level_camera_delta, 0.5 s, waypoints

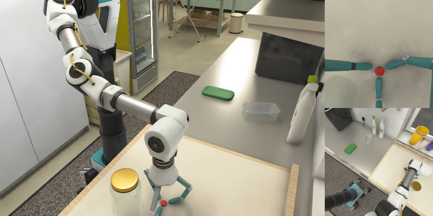R -1 703 506, 0 100 0, 61 1 -79, 32, tips 0 -22 167, 19 11 168, -19 12 167. Base. Camera 698, 0 54 84, 100 1 0

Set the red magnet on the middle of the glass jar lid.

R500502500500500500489t500505501i494496500m506496501 B500500500
